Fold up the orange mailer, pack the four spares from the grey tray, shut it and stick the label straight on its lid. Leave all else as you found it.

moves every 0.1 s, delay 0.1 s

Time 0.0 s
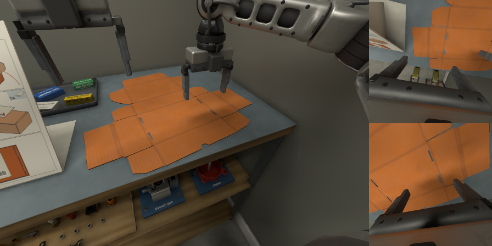C541 R515558350500600500594500534110e578514316 L457531318500600500594500534110e413488262 E480541

hold
E509499
E533496
E565493
E598489
E622486
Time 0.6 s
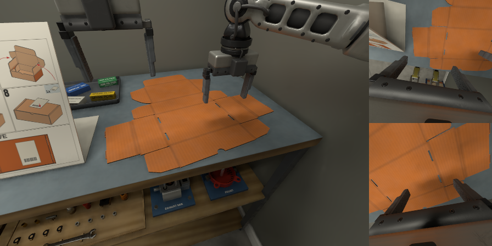C540 R535559345500600500599500517110e592515302 L473531324500600500599500517110e420488276 E490539

E634485
E631486
E613488
E583491
hold
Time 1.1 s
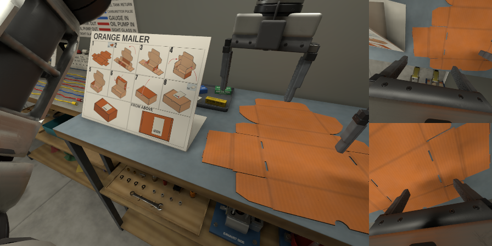C536 R601560296500600500588500452110e617516227 L539533319500600500588500452110e468490314 E529535

hold
hold
hold
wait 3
R500499500 L500499500
R500496500e500496500 L500496500e500496500
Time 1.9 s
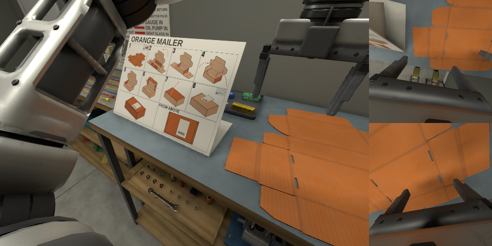C535 R608560284500600500582500442110e617517214 L549533313500600500582500442110e477490317 E535534

R500491500e500491500 L500491500e500491500
R500486500e500486500 L500486500e500486500
R500482500e500482500 L500482500e500482500
R500477500e500479500 L500477500e500479499
R500474500e499478501 L500474500e501478499
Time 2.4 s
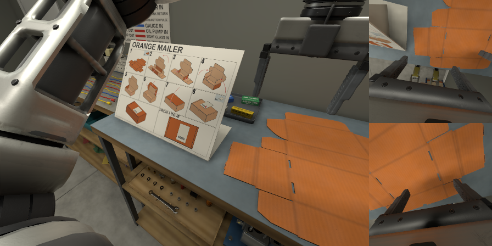C535 R608560284500600500582500442110e616516214 L549533314500600500582500442110e477490317 E535534

R500477500e500478500 L500477500e500479499
R500480500e500480500 L500480500e500480500
R500481500e500481500 L500481500e500480500
R500480500e500480500 L500480500e500480500
R500481500e500480500 L500481500e500480500
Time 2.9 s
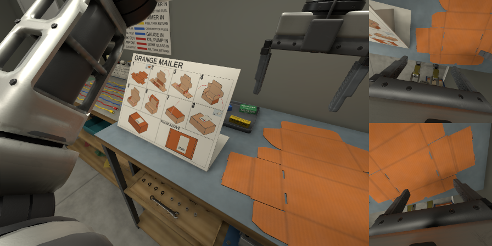C535 R608559284500600500582500442110e616516214 L549531314500600500582500442110e478489316 E535534

R500480500e500480500 L500480500e500480500
R500481500e500481500 L500481500e500480500
R500480500e500480500 L500480500e500481500
R500482500e500481500 L500481500e500481500
R500481500e500481500 L500481500e500481500
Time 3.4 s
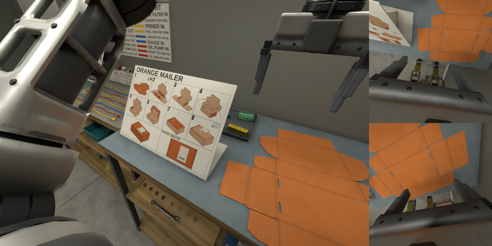C535 R608558284500600500582500442110e616516214 L549531313500600500582500442110e478489316 E535534

R500481500e500481500 L500481500e500481500
R500481500e500481500 L500481500e500481500
R500482500e500481500 L500482500e500481501
R500481500e500480500 L500481500e500480501
R500479500e500479500 L500480500e500479500
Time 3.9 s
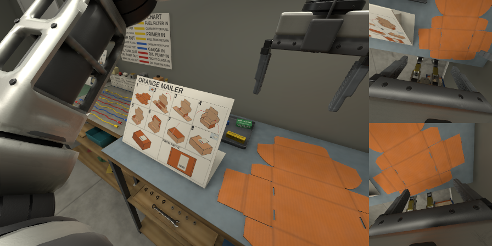C535 R608559284500600500582500442110e616516214 L549531313500600500582500442110e478489317 E535534

R500480500e500480500 L500480500e500480500
R500483500e500482500 L500483500e500481501
R500488500e501484499 L500488500e500484502
R500494500 L500494500e500491501
hold
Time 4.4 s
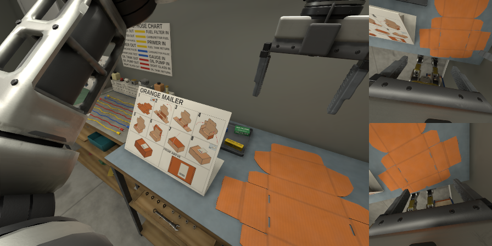C535 R608560284500600500582500442110e617516214 L549533313500600500582500442110e477490317 E535534

hold
hold
hold
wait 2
R501500502 B498500500
R503500504 B496500500
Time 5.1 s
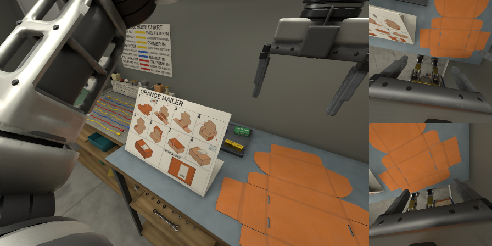C535 R608560284500600500581500442110e617516214 L549533313500600500582500442110e477490317 E535534

R504499505 B494500500
R504499506 B492500500
R505500508 B490500500
R507500509 B488500500
R508500510 B487500500
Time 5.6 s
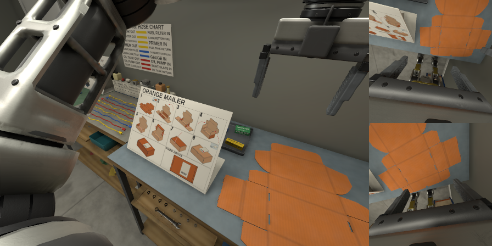C535 R610560288500600500582500442110e616516216 L548533313500600500582500442110e477490317 E535534

R508500511 B486500500
R508500512 B486500500
R508500513 B485500500
R509500513 B484500500
R509499512 B484500500
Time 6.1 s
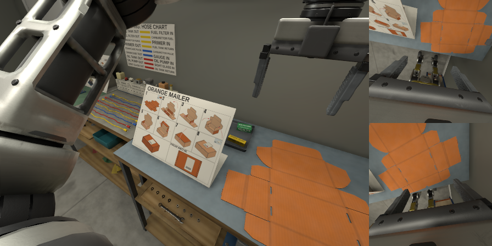C535 R615560294500600500582500442110e614517223 L549533313500600500582500442110e477490317 E535534

R509499512 B485500499
R509500512 B486500499
R508501511 B487500500
R507500510 B488500500
R506500509 B489500500
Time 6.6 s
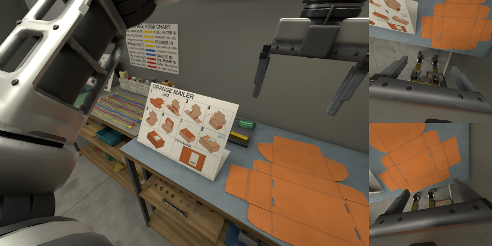C535 R619560301500600500582500442110e611517230 L548533313500600500582500442110e477490317 E535534

R505500507 B491500500
R504500506 B492500500
R503500505 B494500500
R502500503 B497500500
hold
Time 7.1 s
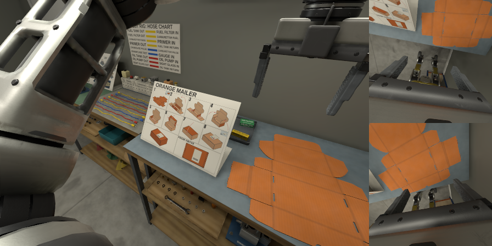C535 R622560304500600500582500442110e608517235 L549533313500600500582500442110e477490317 E535534

hold
hold
hold
E499500
E485503
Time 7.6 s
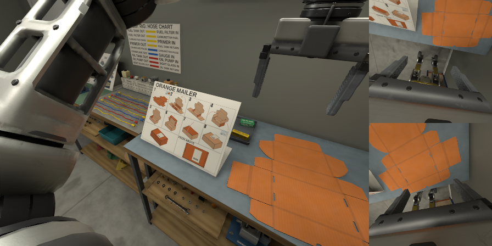C535 R622560305500600500582500442110e608517235 L549533313500600500582500442110e477490317 E535534

E456508
E422515
E394521
E380524
E383523
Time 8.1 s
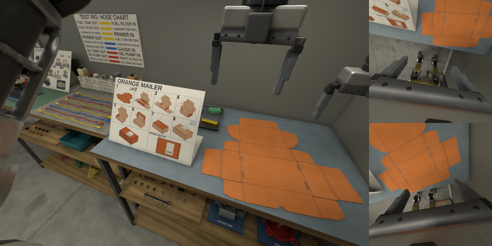C538 R596559336500600500594500467110e602516265 L523532324500600500594500467110e454489308 E519538

E403519
E437512
hold
hold
hold
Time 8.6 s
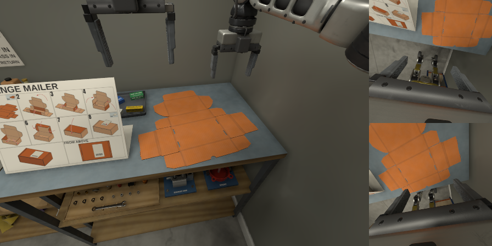C543 R536557369500600500599500513110e573514309 L476530325500600500599500514110e422487279 E492543

hold
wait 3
R498501500500500501500
R493502501500501503500
R486504501501502506500
R478505501501504510500
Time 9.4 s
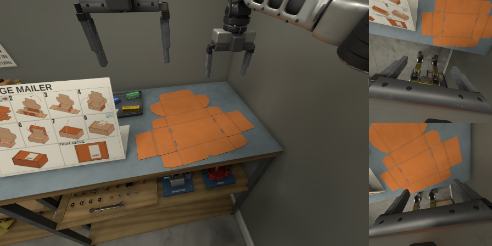C543 R533557370498600500599502514110e572514310 L475530325500600500599500515110e421487278 E491543

R470505501501506514500e501504501
R462505501500508518500e501505501
R455502500499510521500e501508501
R450499499497512525500e502512502
R445493498494515529500e502512502
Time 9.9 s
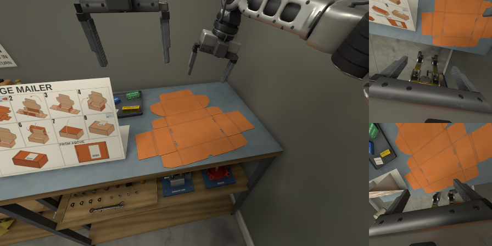C543 R515560370470595503595530501110e572518310 L475530325500600500599500515110e421487278 E491543

R443487498491517531500e502513501
R444480498488519533500e503515501
R447472499483522535500e503515501
R453466502478523537500e502515501
R461461506474524538500e504518500
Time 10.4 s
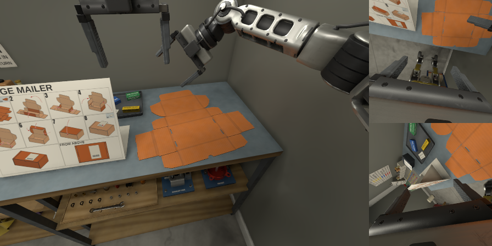C543 R484551369423563506557573462110e573525311 L475530325500600500599500515110e421487278 E491543

R471459511469524538500e504518500
R482460517466524538500e504516499
R492466522463524538500e502519500
R503472526460523537500e503519499
R512480529459521536500e503518498
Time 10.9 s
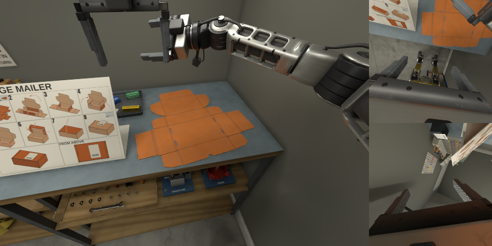C543 R470530376404507527479545413110e574534311 L475530325500600500599500515110e421486278 E491543

R517492530459520534500
R521503529459519532500
R524512526460518530500
R525520522462517528500
R523526517465516525500
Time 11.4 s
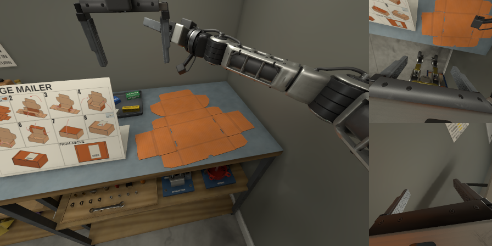C543 R480528392425489566447451431110e576542310 L475530325500600500599500515110e421487278 E491543

R521530512468514521500
R519531508471513518500
R517530504474512516500e502506498
R513528501478510513500
R510523499482508510500
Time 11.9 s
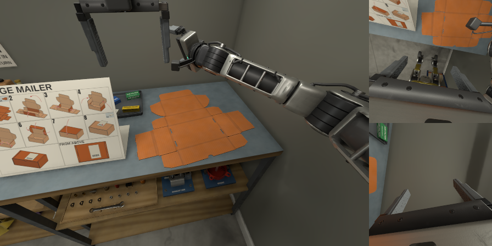C543 R491544398447509584466407489110e577549308 L475530325500600500599500515110e421487278 E491543

R507518498486507507500
R505513498491505505500
R502507498495502503500
hold
hold
